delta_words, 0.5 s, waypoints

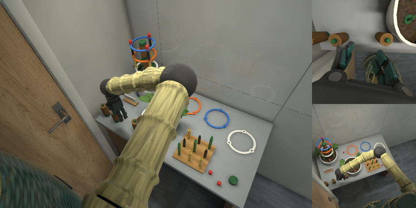R -303 889 673, 0 100 0, 66 0 -75, 62. Base. Camera 1051, -8 77 64, 100 10 0

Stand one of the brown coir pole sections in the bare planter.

R right 65 near 21 cw 14 B500500500
